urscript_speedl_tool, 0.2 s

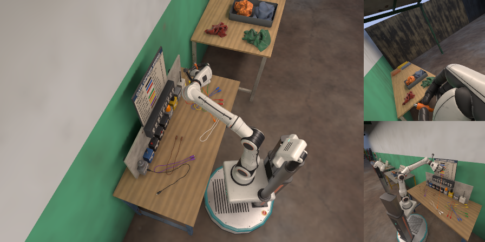R 25 1198 1083, -33 45 83, 92 -3 39, 0, tips 23 52 155, 26 79 157, 9 64 88, -15 62 79, -31 59 72. Base. Camera 1819, -5 87 50, 100 5 0

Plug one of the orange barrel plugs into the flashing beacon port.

speedl(in_tool([-0.021, -0.280, 0.018, 0.33, 0.30, -0.54]), a=5)
rq_move(255)
set_thumb([0.002, 0.013, -0.005])
set_index([0.001, -0.011, -0.006])
set_middle([0.000, 0.000, 0.000])
set_ring([0.000, 0.000, 0.000])
set_little([0.000, 0.000, 0.000])
set_base([0.000, 0.000, 0.00])
